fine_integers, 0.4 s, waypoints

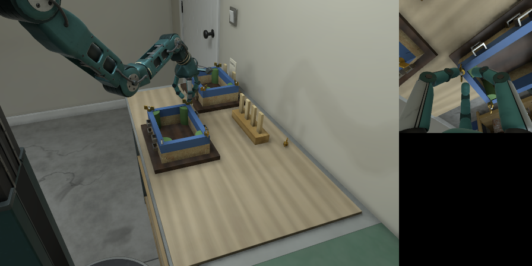R 500 347 156, 0 0 -100, -92 -40 0, 29, tips 0 -22 152, 20 11 153, -20 12 152. Base. Camera 202 -697 709, 26 79 -56, 95 -32 -2
50007,34748,15619,-26276,17204,46,2895,0,-2228,15229,1988,1148,15270,-1999,1154,15198,0,0,0

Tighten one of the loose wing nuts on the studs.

50171,34780,14679,-27258,15650,-55,3014,0,-2244,15223,2041,1191,15244,-2062,1182,15217,10,0,-1
